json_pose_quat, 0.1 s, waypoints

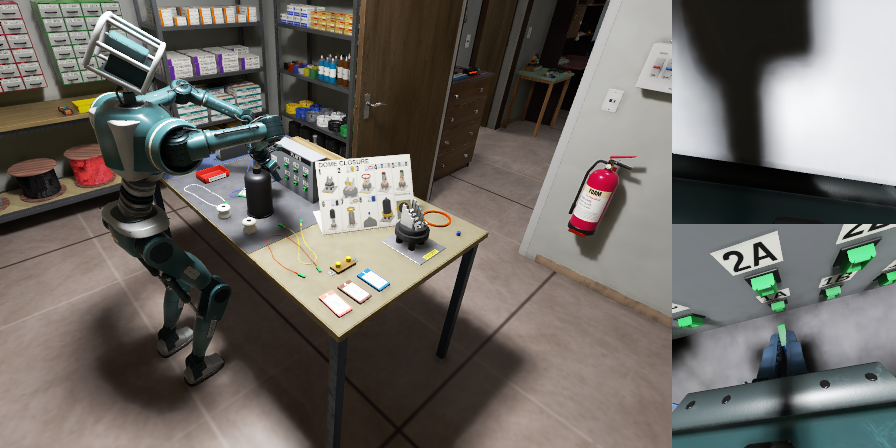R 545 -124 76, 49 -6 -87, -15 -99 -1, 8. L 600 76 100, 18 -3 -98, -13 -99 1, 19. Base. Camera -523 -1356 884, 65 53 -55, 65 -76 3
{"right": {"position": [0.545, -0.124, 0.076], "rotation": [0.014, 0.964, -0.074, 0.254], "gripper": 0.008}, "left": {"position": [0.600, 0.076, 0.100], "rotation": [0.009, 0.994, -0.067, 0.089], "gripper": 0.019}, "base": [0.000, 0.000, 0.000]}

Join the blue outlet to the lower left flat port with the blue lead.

{"right": {"position": [0.560, -0.128, 0.074], "gripper": 0.000}, "left": {"position": [0.599, 0.077, 0.101], "rotation": [0.011, 0.994, -0.067, 0.091], "gripper": 0.020}, "base": [0.001, 0.000, 0.000]}
